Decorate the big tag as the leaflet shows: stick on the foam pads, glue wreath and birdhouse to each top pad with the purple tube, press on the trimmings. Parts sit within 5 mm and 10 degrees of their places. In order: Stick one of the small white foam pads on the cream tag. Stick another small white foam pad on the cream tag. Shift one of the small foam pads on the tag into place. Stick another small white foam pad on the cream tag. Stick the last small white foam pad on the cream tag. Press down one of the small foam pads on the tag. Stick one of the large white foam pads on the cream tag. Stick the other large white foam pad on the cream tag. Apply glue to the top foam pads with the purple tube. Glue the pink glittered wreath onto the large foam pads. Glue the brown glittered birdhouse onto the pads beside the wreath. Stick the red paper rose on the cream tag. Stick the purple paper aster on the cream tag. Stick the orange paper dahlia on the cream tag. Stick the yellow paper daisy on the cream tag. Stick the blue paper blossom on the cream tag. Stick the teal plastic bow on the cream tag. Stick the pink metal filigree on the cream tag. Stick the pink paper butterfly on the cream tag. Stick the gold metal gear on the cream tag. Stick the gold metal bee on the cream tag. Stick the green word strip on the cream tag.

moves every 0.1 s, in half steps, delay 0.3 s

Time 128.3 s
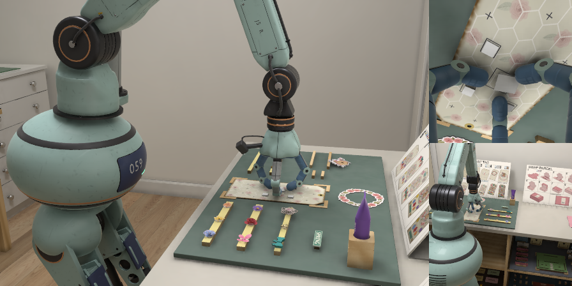C518 R533610498500600500527500596032t500478632i523512633m478512633e497469509

hold
hold
Ri499500500
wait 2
Ri500499500
hold
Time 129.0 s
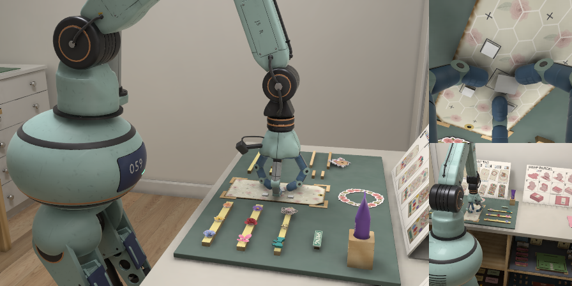C518 R533610498500600500527500596032t500477632i522512633m478512633e497469509

hold
hold
Rt500501501i499501500m503499500
Rt500504501m505498500
Rt500504500m505498500
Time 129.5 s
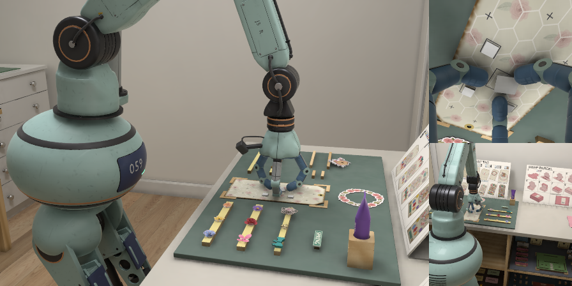C518 R533610498500600500527500596032t500477632i522511633m478512633e497469509

Rt500504500m505498500
Rt500504500m505497500
Rt500503500m505497500
Rt500504500m500500499
Rt500504500
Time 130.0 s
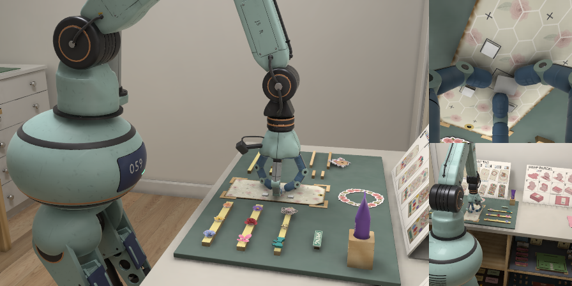C518 R533610498500600500527500596024t500483633i521512633m484509633e497469509

Rt500504500
Rt500504500
Rt500500499i498499499m501500499
Rt500501498i495497498m504498498
Ri496497498
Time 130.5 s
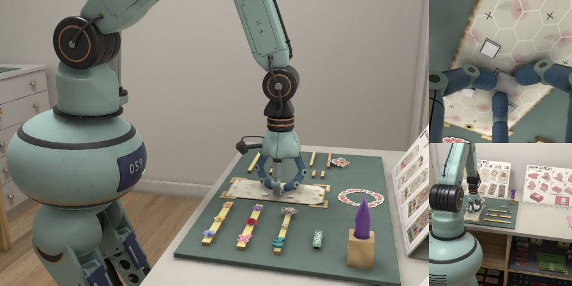C518 R533610498500600500527500596021t500488633i522513633m484509633e497469509

Rt500501499
Ri497498498
Rm504499498
hold
hold
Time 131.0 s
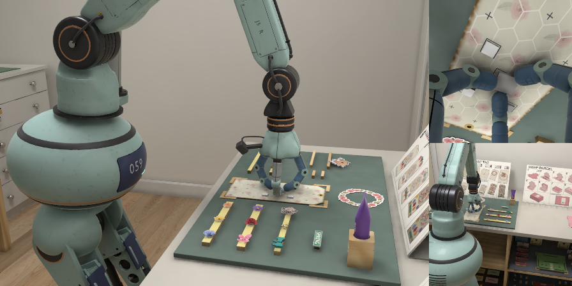C518 R533610498500600500527500596020t500487633i521512633m484508632e497469509

R502500498500506500500
R502498496500514500500
R501498494500520500500
R501500494500520500500
R500502496500514500500
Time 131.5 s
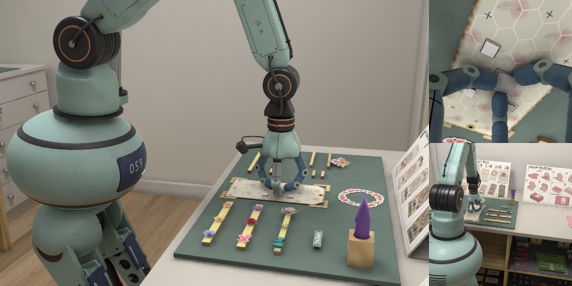C518 R534610498500600500532500595020t500487633i521512633m484508632e497469508

hold
hold
R500504502
R500506502i496498498m505499498
R500508500t500502499
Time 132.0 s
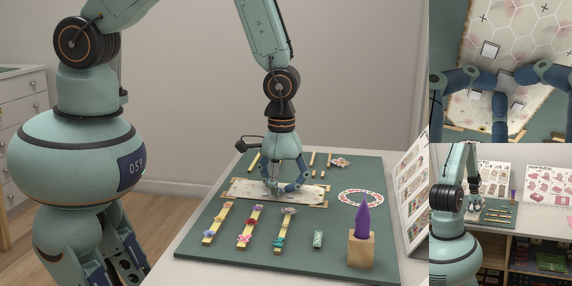C518 R534610497500600500542500591020t500487633i521512633m484508632e497469508

R500510500
Ri495497498m506499497
Rt500503499i494497498m506498497
hold
hold
hold
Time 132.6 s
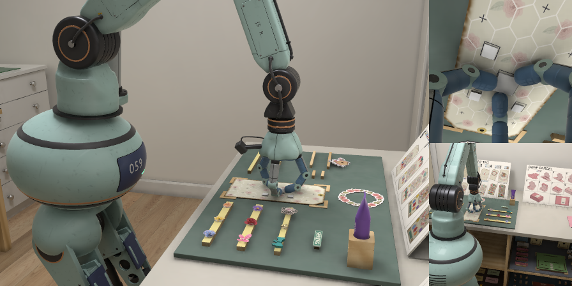C518 R534611497500600500542500591020t500487632i521512632m485508632e497470508

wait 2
R500506500t500501499i497498499m503499498
R500502500t500501500i499500500m501500500
R500500500t500498500i502501500m498501500
R500498500t500495500i504502500m496502500
Ri504503500m496503500
R500498500i503502500m497502500
R500498500i502501500
Ri502501500
hold
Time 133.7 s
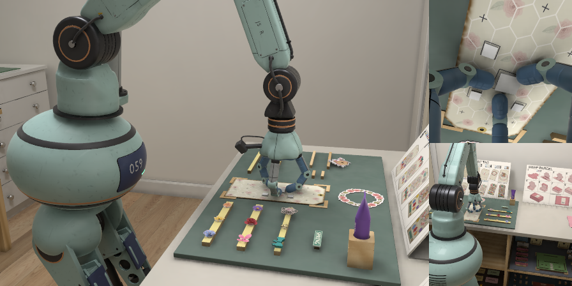C518 R534610497500600500542500591029t500483632i525514632m481511632e497469508

hold
hold
hold
hold
hold
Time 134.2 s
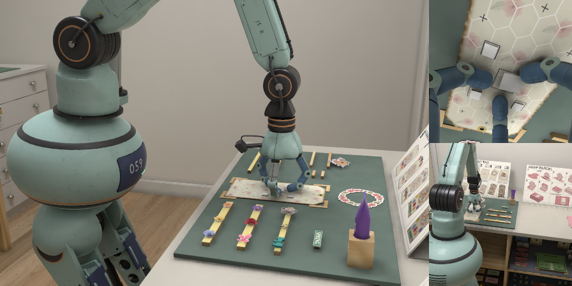C518 R534610497500600500542500591031t500482632i527515632m480511632e497469508

Ri500499500
hold
Ri499499500
hold
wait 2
Ri500500501
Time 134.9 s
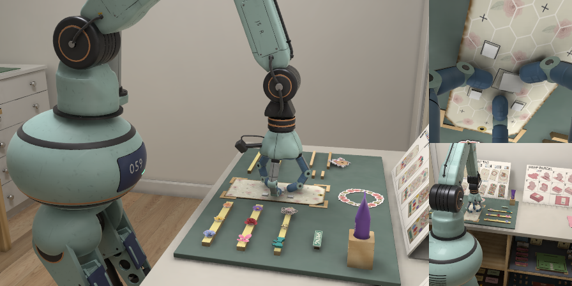C518 R534610497500600500542500591031t500482632i526514632m480511632e497469508

hold
Ri500501501
hold
R500498500
R500496500
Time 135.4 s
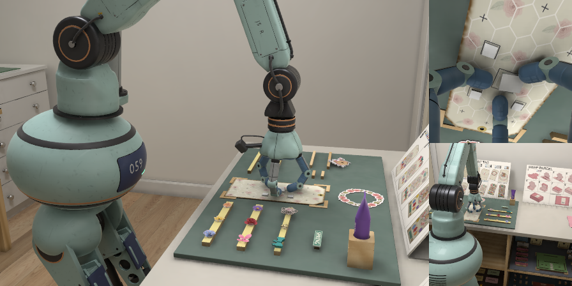C518 R534610497500600500542500591031t500482632i526514632m480511632e497469508

R500494500i500500499
R498492500
R498492502
hold
R500498500
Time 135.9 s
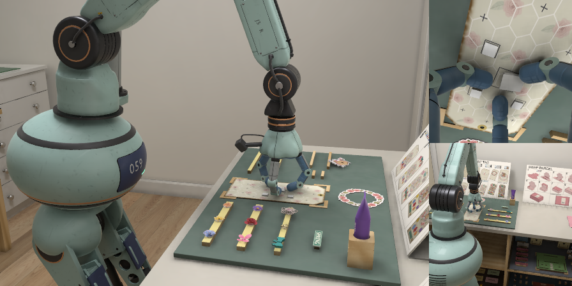C518 R534609497500600500542500591031t500482632i526514632m480511632e496468508

hold
hold
R498500502t500500501i498500501m502500501
R496500502t500501501i490495501m504498501
R496500502
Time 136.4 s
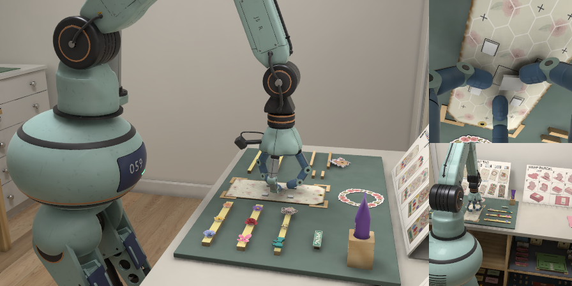C518 R533608497500600500542500591031t500482632i526514632m480511632e496468508

R496500504t500500499i500500499m501499499
Rt500503498i499499497m505497497
Rt500505497i496498496m508496495
Rt500506497i493496496m509495495
hold
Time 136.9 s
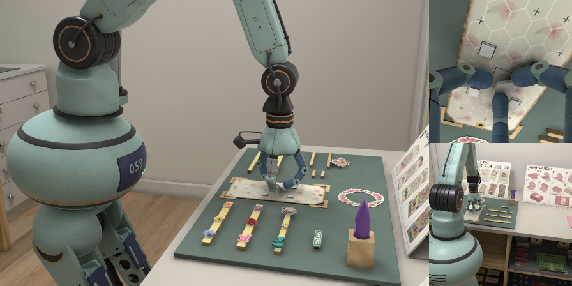C518 R533608498500600500542500591022t500484632i520512632m484509632e495467509

Ri495497498
Rt500494503i501500504m493504505
hold
Rt500495503
hold
